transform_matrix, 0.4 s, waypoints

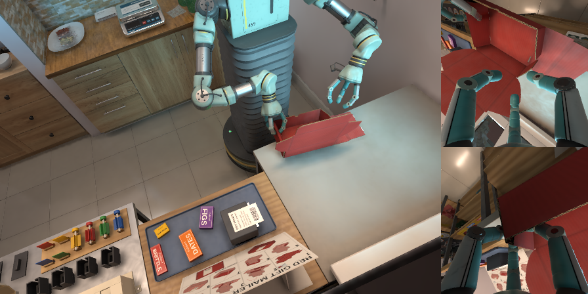R 465 -96 842, 53 -6 -85, 77 44 45, 14, tips 0 -13 142, 19 11 145, -9 2 141. L 514 164 959, 31 -50 -81, -58 57 -58, 50, tips 0 33 146, 29 -16 147, -29 -16 147. Base. Camera 1108 -426 1802, -57 6 -82, 32 93 -16
right matrix: -0.350 0.775 0.527 0.465 0.895 0.442 -0.056 -0.096 -0.276 0.452 -0.848 0.842; gripper: 0.014; thumb: 0.000 -0.013 0.142; index: 0.019 0.011 0.145; middle: -0.009 0.002 0.141
left matrix: -0.752 -0.584 0.307 0.514 -0.649 0.573 -0.500 0.164 0.116 -0.576 -0.809 0.959; gripper: 0.050; thumb: 0.000 0.033 0.146; index: 0.029 -0.016 0.147; middle: -0.029 -0.016 0.147
base: 0.000 0.000 0.000

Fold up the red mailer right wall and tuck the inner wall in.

right matrix: -0.408 0.723 0.557 0.465 0.865 0.501 -0.017 -0.095 -0.292 0.475 -0.830 0.838; gripper: 0.000; thumb: 0.001 -0.001 0.136; index: -0.013 -0.011 0.118; middle: 0.010 0.008 0.133
left matrix: -0.729 -0.596 0.337 0.513 -0.677 0.554 -0.485 0.178 0.102 -0.581 -0.807 0.958; gripper: 0.049; index: 0.028 -0.016 0.147
